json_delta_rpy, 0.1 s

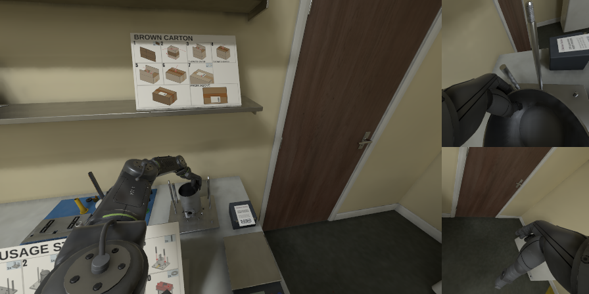R 493 -268 460, 0 0 -100, 100 0 0, 81, tips 13 -10 103, 18 89 104, 3 90 105, -11 90 102, -24 88 86. L 482 577 129, -20 -26 -95, -98 2 20, 0, tips 12 -36 104, 18 -45 105, 3 -45 105, -11 -39 101, -23 -41 92. Base. Head 43 29. Camera 122 64 743, 64 59 -49, 68 -74 0

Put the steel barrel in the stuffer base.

{}
